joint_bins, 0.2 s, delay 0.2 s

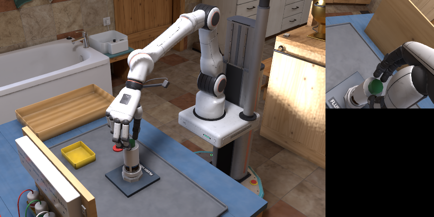R joints -8 8 100 3 44 -34, 660 143 192, -1 1 -100, 93 38 0, 44, tips 21 33 176, 34 99 178, 9 99 178, -14 57 93, -31 55 84. Torso joints 373. Base. Camera 1261 1040 972, -55 -66 -51, -76 65 0

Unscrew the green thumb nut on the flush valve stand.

117 127 129 77 135 205 83 128 128 128 128 128 128 128 128 128 128 128 128 128 128 128 128 128 128 128
